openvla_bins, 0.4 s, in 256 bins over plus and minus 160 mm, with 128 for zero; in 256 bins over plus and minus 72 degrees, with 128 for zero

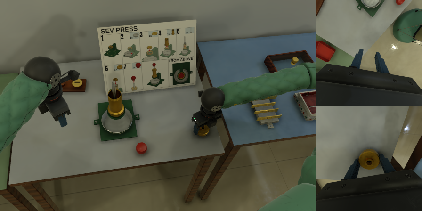R 187 96 1240, -6 57 82, 87 -37 32, 57. L -305 38 913, -6 57 82, 59 68 -43, 36. Camera 1085, 6 -56 -82

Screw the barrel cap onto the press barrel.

104 102 92 129 125 123 109 128 128 128 128 128 128 82
